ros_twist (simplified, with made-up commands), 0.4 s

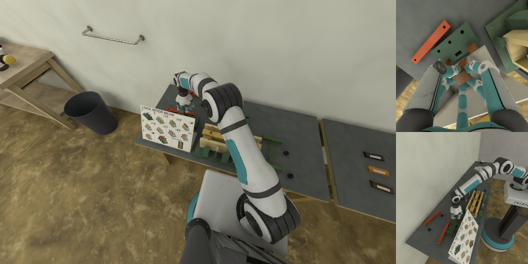R 570 468 215, 1 0 -100, -100 1 -1, 17, tips 0 -17 145, 20 -6 146, 8 14 144, -8 14 144, -18 -6 146. Base. Camera 7 210 949, 48 14 -86, 29 -96 0

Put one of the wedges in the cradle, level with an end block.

twist: {linear: {x: -0.074, y: -0.175, z: 0.113}, angular: {x: 0.01, y: -0.06, z: 0.00}}
gripper: {position: 0.002}
thumb: {thumb_x: 0.000, thumb_y: 0.000, thumb_z: 0.000}
index: {index_x: 0.000, index_y: 0.000, index_z: 0.000}
middle: {middle_x: 0.000, middle_y: 0.000, middle_z: 0.000}
ring: {ring_x: 0.000, ring_y: 0.000, ring_z: 0.000}
little: {little_x: 0.000, little_y: 0.000, little_z: 0.000}
cmd_vel: {linear: {x: 0.000, y: 0.000}, angular: {z: 0.000}}
